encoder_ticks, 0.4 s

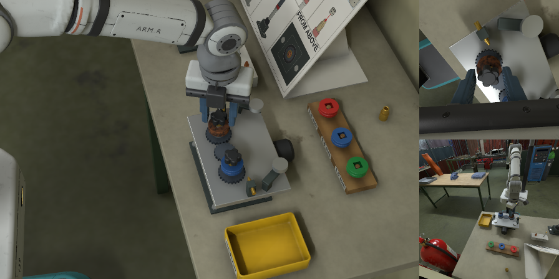R joints -11 21 96 0 63 119, 577 101 121, 0 0 -100, 95 -31 0, 39. Torso joints 427. Camera 457 -642 1072, 8 59 -81, 99 -14 0
1922,2288,3136,2048,2770,3407,39,427

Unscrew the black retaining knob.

1924,2289,3135,2050,2770,3879,20,427
